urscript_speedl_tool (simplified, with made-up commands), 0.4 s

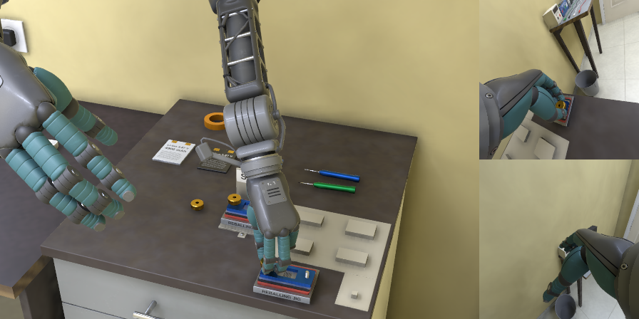R -112 305 485, 68 72 11, 25 -10 -96, 96, tips 15 -12 123, 21 106 124, 4 106 125, -13 107 122. L 40 701 822, 0 100 1, -37 -1 93, 16, tips 15 -31 124, 23 -62 125, 6 -62 125, -10 -42 56. Base. Camera 1547, 0 53 85, 100 1 0

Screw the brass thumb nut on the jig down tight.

right: speedl(in_tool([0.000, 0.000, 0.000, 0.00, 0.00, 0.00]), a=5)
right: rq_move(0)
right: set_thumb([0.000, 0.000, 0.000])
right: set_index([0.000, 0.000, 0.000])
right: set_middle([0.000, 0.000, 0.000])
right: set_ring([0.000, 0.000, 0.000])
left: speedl(in_tool([-0.003, 0.000, -0.001, -0.01, 0.00, 0.84]), a=5)
left: rq_move(253)
left: set_thumb([0.000, 0.000, 0.000])
left: set_index([0.000, 0.000, 0.000])
left: set_middle([0.000, 0.000, 0.000])
left: set_ring([0.000, 0.000, 0.000])
set_base([0.000, 0.000, 0.000])
